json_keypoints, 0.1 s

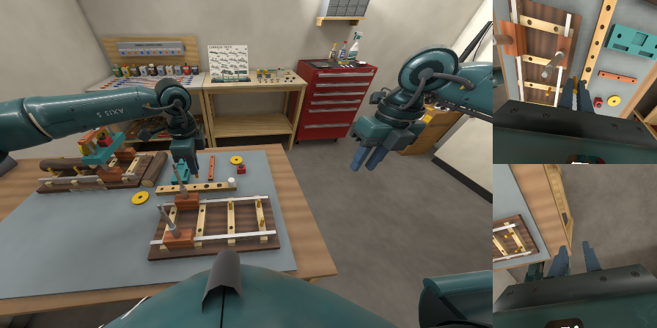R 378 -322 237, 0 0 -100, -2 -100 0, 30. L 474 109 175, 1 0 -100, 100 -2 1, 9. Base. Camera 112 -8 511, 73 -7 -67, -10 -100 0
{"right": {"points": [378.0, -322.9, 357.3, 378.0, -297.7, 237.4, 377.1, -347.3, 237.2]}, "left": {"points": [472.8, 109.2, 295.1, 488.2, 108.9, 175.2, 459.6, 109.4, 174.9]}, "base": [0.0, 0.0, 0.000]}

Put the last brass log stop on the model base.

{"right": {"points": [378.2, -322.9, 357.2, 378.2, -297.7, 237.3, 377.3, -347.2, 237.2]}, "left": {"points": [427.4, 74.6, 299.1, 437.3, 74.4, 179.1, 417.3, 74.8, 179.1]}, "base": [0.0, -0.2, 0.000]}
